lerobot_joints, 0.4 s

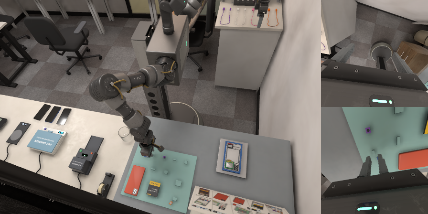R joints 36 136 -91 130 -35 5 -94, 55 -605 56, 1 0 -100, 0 -100 0, 20. L joints 139 23 -134 82 -77 46 136, 559 304 302, 0 0 -100, 0 -100 0, 110. Torso joints 718. Base. Camera 364 -984 1128, -26 52 -81, 96 25 -14
{"right_j1.pos": 35.6, "right_j2.pos": 136.3, "right_j3.pos": -90.7, "right_j4.pos": 130.2, "right_j5.pos": -34.8, "right_j6.pos": 4.9, "right_j7.pos": -93.9, "right_grip.pos": 18, "left_j1.pos": 138.7, "left_j2.pos": 23.3, "left_j3.pos": -134.1, "left_j4.pos": 82.2, "left_j5.pos": -77.5, "left_j6.pos": 45.8, "left_j7.pos": 136.4, "left_grip.pos": 100, "t1.pos": 718.1, "forward.pos": 0.0, "left.pos": 0.0, "turn_left.pos": 0.0}

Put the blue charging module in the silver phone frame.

{"right_j1.pos": 38.6, "right_j2.pos": 135.7, "right_j3.pos": -99.3, "right_j4.pos": 126.6, "right_j5.pos": -32.1, "right_j6.pos": 4.1, "right_j7.pos": -107.7, "right_grip.pos": 18, "left_j1.pos": 138.6, "left_j2.pos": 23.3, "left_j3.pos": -134.1, "left_j4.pos": 82.2, "left_j5.pos": -77.5, "left_j6.pos": 45.7, "left_j7.pos": 136.4, "left_grip.pos": 100, "t1.pos": 718.2, "forward.pos": 0.1, "left.pos": 0.0, "turn_left.pos": 0.0}
